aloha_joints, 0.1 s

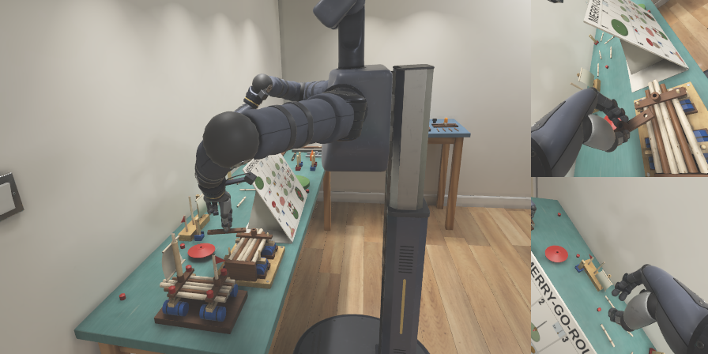R joints 79 57 -69 132 67 -78 48, 451 -150 313, 0 0 -100, 90 43 0, 20, tips 16 30 124, 24 64 126, 7 64 125, -10 40 66, -22 39 59. L joints 99 62 -127 122 94 -29 -25, 403 178 142, 0 1 -100, -28 96 1, 11, tips 15 -32 125, 24 -58 126, 6 -58 126, -10 -42 58, -22 -41 53. Torso joints 726. Base. Camera 31 1064 620, 25 -91 -33, -97 -24 -7
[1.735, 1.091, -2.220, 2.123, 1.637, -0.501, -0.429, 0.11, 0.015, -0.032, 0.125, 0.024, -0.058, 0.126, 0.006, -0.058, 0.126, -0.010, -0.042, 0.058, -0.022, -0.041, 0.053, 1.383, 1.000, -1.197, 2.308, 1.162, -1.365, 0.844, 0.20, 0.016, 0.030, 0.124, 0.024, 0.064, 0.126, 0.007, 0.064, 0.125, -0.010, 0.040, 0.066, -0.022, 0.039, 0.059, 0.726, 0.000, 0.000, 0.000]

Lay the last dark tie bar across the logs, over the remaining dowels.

[1.677, 1.225, -2.170, 2.165, 1.812, -0.642, -0.840, 0.00, 0.015, -0.040, 0.123, 0.023, -0.053, 0.125, 0.006, -0.055, 0.124, -0.010, -0.042, 0.058, -0.021, -0.040, 0.053, 1.382, 1.003, -1.198, 2.308, 1.161, -1.362, 0.842, 0.21, 0.015, 0.030, 0.124, 0.024, 0.064, 0.126, 0.007, 0.064, 0.125, -0.010, 0.040, 0.066, -0.021, 0.040, 0.059, 0.726, 0.000, 0.000, 0.000]
